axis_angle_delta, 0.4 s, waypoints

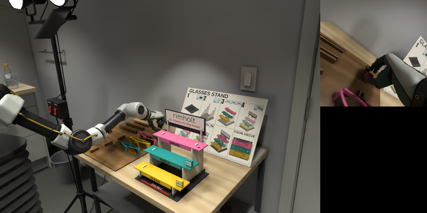R 638 -519 59, 29 -11 -95, 90 -32 31, 18, tips 15 31 125, 23 64 126, 6 63 125, -10 40 66, -22 39 60. Base. Camera -468 -1017 582, 87 38 -31, 38 -92 -5

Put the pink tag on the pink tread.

position: 0.5 -0.1 -1.5; rotation: -0.35 -0.92 -0.16 0.1; gripper: 0.0; thumb: 0.0 0.2 -0.1; index: 0.0 -1.1 0.0; middle: 0.0 -0.9 0.0; ring: 0.0 0.0 0.0; little: 0.1 0.0 0.0
base: 0.0 0.0 0.0
